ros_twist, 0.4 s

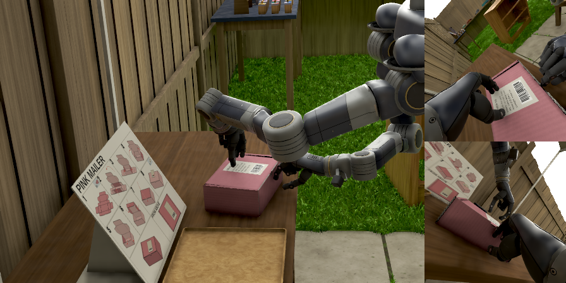R 392 -27 829, 68 -19 -71, 68 -19 71, 10, tips 15 29 125, 15 64 126, 6 44 74, -10 40 66, -21 39 60. L 522 -60 889, -2 -6 -100, 19 98 -6, 45, tips 15 -17 125, 24 -76 126, 6 -76 125, -10 -40 66, -21 -39 59. Base. Camera 303 1637 1595, 16 -92 -36, -99 -14 -7

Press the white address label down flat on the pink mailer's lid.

right_twist: {linear: {x: 0.000, y: 0.000, z: 0.000}, angular: {x: 0.00, y: 0.00, z: 0.00}}
right_gripper: {position: 0.010}
right_thumb: {thumb_x: 0.000, thumb_y: 0.000, thumb_z: 0.000}
right_index: {index_x: 0.000, index_y: 0.000, index_z: 0.000}
right_middle: {middle_x: 0.000, middle_y: 0.000, middle_z: 0.000}
right_ring: {ring_x: 0.000, ring_y: 0.000, ring_z: 0.000}
right_little: {little_x: 0.000, little_y: 0.000, little_z: 0.000}
left_twist: {linear: {x: 0.030, y: -0.010, z: -0.025}, angular: {x: -0.01, y: 0.01, z: 0.01}}
left_gripper: {position: 0.045}
left_thumb: {thumb_x: 0.000, thumb_y: 0.000, thumb_z: 0.000}
left_index: {index_x: 0.000, index_y: 0.000, index_z: 0.000}
left_middle: {middle_x: 0.000, middle_y: 0.000, middle_z: 0.000}
left_ring: {ring_x: 0.000, ring_y: 0.000, ring_z: 0.000}
left_little: {little_x: 0.000, little_y: 0.000, little_z: 0.000}
cmd_vel: {linear: {x: 0.000, y: 0.000}, angular: {z: 0.000}}
